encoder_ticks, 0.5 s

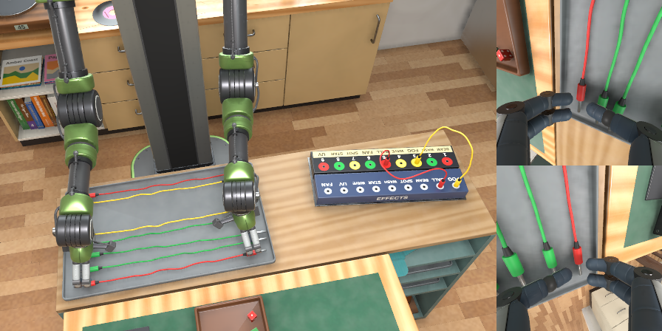R joints 4 26 64 -9 -109 0, 630 -295 35, 34 -18 -92, 94 -1 35, 18, tips 0 -18 129, 12 17 131, -12 17 131. L joints -10 24 68 -3 -109 13, 626 160 36, 39 13 -91, -92 -1 -39, 17, tips 0 18 129, 12 -17 130, -12 -16 130. Torso joints 634. Base. Camera 1233 34 1269, -58 11 -81, 19 98 0
2091,2340,2782,1942,805,2049,18,0,-18,129,12,17,131,-12,17,131,1939,2318,2818,2019,809,2200,17,0,18,129,12,-17,130,-12,-16,130,634,0,0,2048

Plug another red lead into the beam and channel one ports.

2077,2439,2565,1944,816,2060,18,0,-18,130,12,17,131,-12,17,131,1936,2449,2550,2042,810,2202,17,0,18,129,12,-17,130,-12,-17,130,634,0,0,2048
